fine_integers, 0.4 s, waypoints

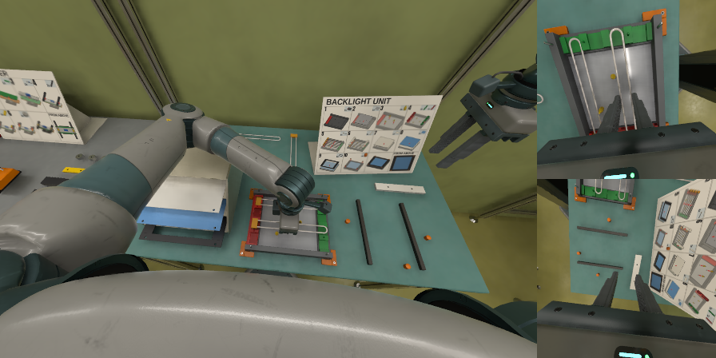R 475 -419 267, 0 0 -100, 100 0 0, 40. L 324 -33 40, 0 -1 -100, -100 -1 0, 26. Base. Head 6 57. Camera 124 4 637, 54 6 -84, 10 -100 0
47509,-41947,26729,22165,22258,-64,3953,32395,-3269,3996,22244,-22093,18,2575,0,0,0,994,9990

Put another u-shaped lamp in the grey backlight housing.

47508,-41926,26741,22162,22255,-66,3953,32376,-3298,2793,22291,-22139,86,2082,20,-3,-1,965,9969
